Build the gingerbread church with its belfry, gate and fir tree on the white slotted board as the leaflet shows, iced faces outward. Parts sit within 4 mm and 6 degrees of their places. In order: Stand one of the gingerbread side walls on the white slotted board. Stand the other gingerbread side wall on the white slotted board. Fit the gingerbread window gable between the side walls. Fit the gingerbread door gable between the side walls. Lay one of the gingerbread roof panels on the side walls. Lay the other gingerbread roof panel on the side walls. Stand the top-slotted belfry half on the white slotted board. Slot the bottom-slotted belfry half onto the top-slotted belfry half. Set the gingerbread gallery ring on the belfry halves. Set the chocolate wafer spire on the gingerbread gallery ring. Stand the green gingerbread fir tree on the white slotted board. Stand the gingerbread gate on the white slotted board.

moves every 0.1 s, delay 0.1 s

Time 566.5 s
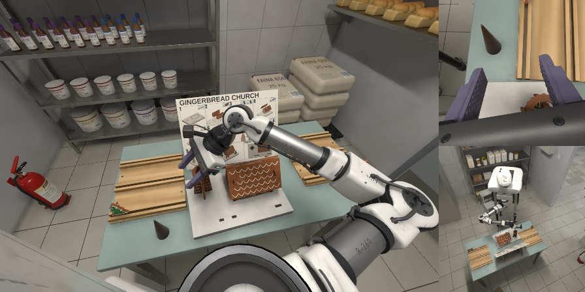C547 R471609317438575476456492589060e586583284 E519547

R472534472499486493500
R477538473498487494500
R481541476498491496500
R483541479499495498500
R486534483
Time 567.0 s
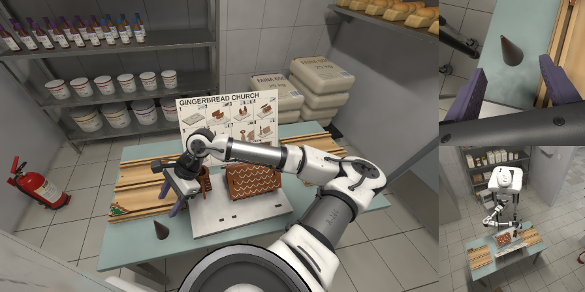C547 R459628303452579462437500578060e575584301 E519547

R489524488
R494513494
hold
hold
hold
R497505497
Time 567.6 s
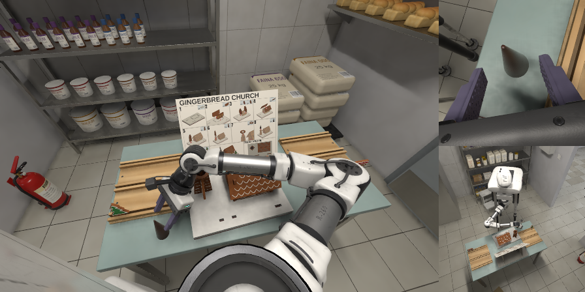C547 R455637299453579462437500578060e571589304 E519547

R493510494
R492513492
R493512493
R493511494
R493510495
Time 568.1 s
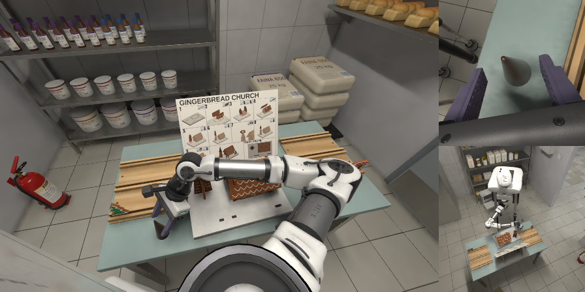C547 R452642296453579462437500578060e569591306 E519547

R494510496
R496509496
hold
R499501499
hold
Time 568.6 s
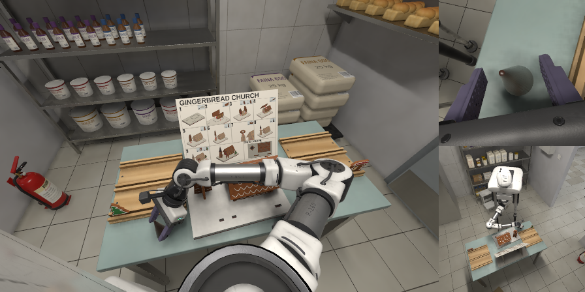C547 R449646294453579462437500578060e567593307 E519547

hold
R500500500500500500466
hold
hold
hold
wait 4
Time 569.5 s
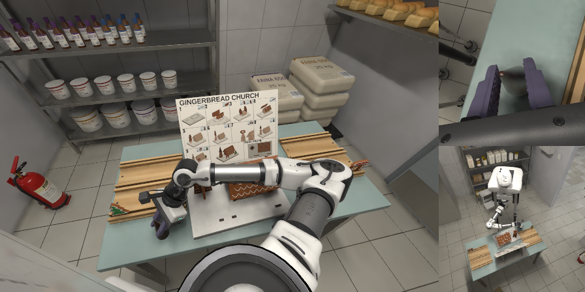C547 R449646294453579462437500578027e567593307 E519547

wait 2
R500488500
R502474502
R506461507
R510455512500501500500
R514453517500503502500
